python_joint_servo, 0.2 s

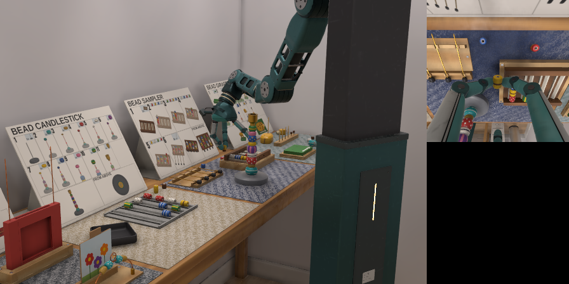R joints 7 30 67 39 -102 91, 528 4 89, -6 -3 -100, -1 -100 3, 83, tips 0 -18 152, 15 8 153, -100 58 134. Torso joints 769. Base. Camera -1124 1095 560, 83 -52 -23, -53 -85 1
arm.servo_j([0.130, 0.524, 1.170, 0.675, -1.786, 1.597])
arm.gripper.move(0.083)
arm.move_thumb(0.000, -0.018, 0.152)
arm.move_index(0.015, 0.008, 0.153)
arm.move_middle(-0.100, 0.058, 0.134)
torso.move(0.769)
base.move(0.000, 0.000, 0.000)

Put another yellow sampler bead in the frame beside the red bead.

arm.servo_j([0.237, 0.576, 1.048, 0.650, -1.793, 1.463])
arm.gripper.move(0.068)
arm.move_thumb(0.000, -0.014, 0.151)
arm.move_index(0.009, 0.005, 0.150)
arm.move_middle(-0.100, 0.058, 0.133)
